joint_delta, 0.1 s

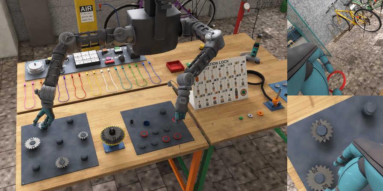R joints 44 96 -67 74 88 -56 -137, 372 -825 123, 40 -71 -58, -29 50 -82, 44, tips 16 17 123, 18 87 129, 4 64 117, -10 40 66. L joints 103 5 -113 68 74 -37 55, 681 -113 248, 15 -13 -98, -88 43 -19, 23, tips 16 -20 107, 17 -72 108, 6 -45 62, -10 -43 56. Torso joints 383. Base. Camera 1593 -619 1303, -72 25 -65, 32 95 2

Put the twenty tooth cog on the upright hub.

R500500500500500500500552t499474500i506518496m502541508 L500500500500500500500485t499494498i501508497m500500500r500500500 B500500500
